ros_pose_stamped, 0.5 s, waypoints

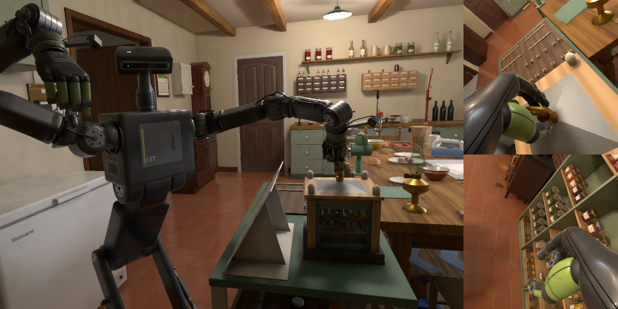R 375 -358 487, 0 0 -100, 100 0 0, 22, tips 15 21 124, 15 72 125, 6 43 74, -10 40 66, -21 39 60. L 550 395 267, 1 1 -100, 51 -86 -1, 20, tips 15 -29 125, 24 -64 126, 6 -63 125, -10 -40 66, -21 -39 59. Base. Camera 1015 -582 514, -70 70 -17, 71 70 -4
right_pose: {position: {x: 0.3754, y: -0.3580, z: 0.4868}, orientation: {x: -0.707, y: -0.707, z: 0.000, w: 0.001}}
right_gripper: {position: 0.0216}
right_thumb: {thumb_x: 0.0146, thumb_y: 0.0211, thumb_z: 0.1242}
right_index: {index_x: 0.0152, index_y: 0.0720, index_z: 0.1251}
right_middle: {middle_x: 0.0060, middle_y: 0.0435, middle_z: 0.0744}
right_ring: {ring_x: -0.0100, ring_y: 0.0401, ring_z: 0.0659}
right_little: {little_x: -0.0213, little_y: 0.0393, little_z: 0.0595}
left_pose: {position: {x: 0.5501, y: 0.3948, z: 0.2670}, orientation: {x: -0.965, y: -0.262, z: -0.006, w: 0.005}}
left_gripper: {position: 0.0198}
left_thumb: {thumb_x: 0.0152, thumb_y: -0.0285, thumb_z: 0.1251}
left_index: {index_x: 0.0237, index_y: -0.0637, index_z: 0.1261}
left_middle: {middle_x: 0.0060, middle_y: -0.0630, middle_z: 0.1253}
left_ring: {ring_x: -0.0099, ring_y: -0.0399, ring_z: 0.0657}
left_little: {little_x: -0.0213, little_y: -0.0389, little_z: 0.0594}
base: {forward: 0.0000, left: 0.0000, turn_left: 0.000}

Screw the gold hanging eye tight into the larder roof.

right_pose: {position: {x: 0.3757, y: -0.3575, z: 0.4868}, orientation: {x: -0.707, y: -0.707, z: 0.000, w: 0.001}}
right_gripper: {position: 0.0215}
right_thumb: {thumb_x: 0.0148, thumb_y: 0.0210, thumb_z: 0.1242}
right_index: {index_x: 0.0150, index_y: 0.0722, index_z: 0.1251}
right_middle: {middle_x: 0.0060, middle_y: 0.0435, middle_z: 0.0745}
right_ring: {ring_x: -0.0101, ring_y: 0.0401, ring_z: 0.0659}
right_little: {little_x: -0.0210, little_y: 0.0393, little_z: 0.0597}
left_pose: {position: {x: 0.5502, y: 0.3951, z: 0.2663}, orientation: {x: -0.991, y: 0.131, z: -0.008, w: -0.001}}
left_gripper: {position: 0.0030}
left_thumb: {thumb_x: 0.0156, thumb_y: -0.0423, thumb_z: 0.1209}
left_index: {index_x: 0.0226, index_y: -0.0562, index_z: 0.1239}
left_middle: {middle_x: 0.0059, middle_y: -0.0600, middle_z: 0.1239}
left_ring: {ring_x: -0.0099, ring_y: -0.0404, ring_z: 0.0632}
left_little: {little_x: -0.0208, little_y: -0.0394, little_z: 0.0569}
base: {forward: 0.0001, left: 0.0000, turn_left: 0.000}
